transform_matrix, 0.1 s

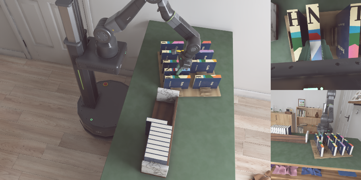R 552 -89 124, -27 -6 -96, -25 97 0, 24. Base. Camera 531 -1148 1281, -14 59 -80, 97 23 0
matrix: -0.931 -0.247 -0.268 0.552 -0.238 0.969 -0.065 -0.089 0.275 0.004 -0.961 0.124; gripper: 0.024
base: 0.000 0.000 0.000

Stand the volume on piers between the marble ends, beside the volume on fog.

matrix: -0.945 -0.243 -0.219 0.545 -0.235 0.970 -0.060 -0.082 0.227 -0.006 -0.974 0.171; gripper: 0.000
